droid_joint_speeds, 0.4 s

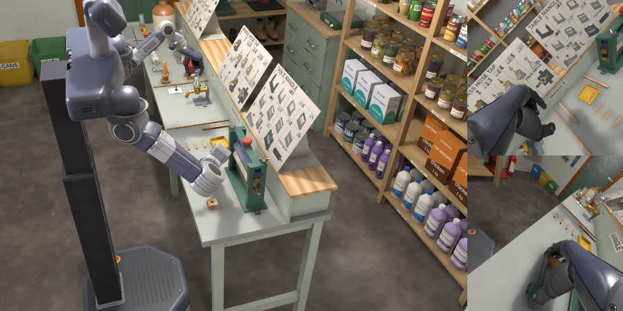R joints 24 52 -106 73 89 -41 -58, 380 40 18, 0 -1 -100, -16 99 -1, 92, tips 16 -9 124, 21 95 126, 4 101 125, -13 103 121, -27 94 107. L joints 86 60 -54 98 73 -90 -19, 429 439 322, 0 -1 -100, -97 26 0, 19, tips 16 -24 125, 14 -72 125, 6 -43 74, -10 -41 66, -21 -39 60. Torso joints 694. Base. Camera 48 -1355 1243, 25 75 -61, 96 -29 2

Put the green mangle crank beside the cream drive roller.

[0.39, 0.21, -0.22, 0.78, -0.75, 0.14, 1.13, 0.20, -0.004, -0.001, -0.002, 0.000, 0.000, 0.000, 0.000, 0.000, 0.000, 0.000, 0.000, 0.000, 0.000, 0.000, 0.000, 0.01, 0.00, 0.00, 0.01, 0.00, 0.00, 0.00, 0.80, 0.000, 0.000, 0.000, 0.000, 0.000, 0.000, 0.000, 0.000, 0.000, 0.000, 0.000, 0.000, 0.000, 0.000, 0.000, 0.000, 0.000, 0.000, 0.000]
